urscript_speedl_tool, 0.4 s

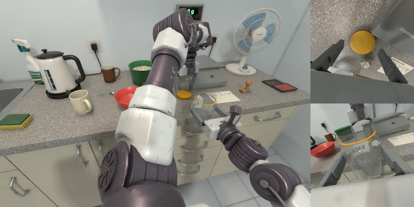R 198 355 451, -23 7 97, 97 0 23, 93. L 159 381 669, 0 100 0, 91 0 42, 98. Camera 433, 0 59 81, 100 0 0

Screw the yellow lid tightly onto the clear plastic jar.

speedl(in_tool([0.000, 0.000, 0.000, 0.00, 0.00, 0.00]), a=5) # right
rq_move(41) # right
speedl(in_tool([-0.001, 0.000, 0.067, 0.00, -0.01, 0.02]), a=5) # left
rq_move(15) # left
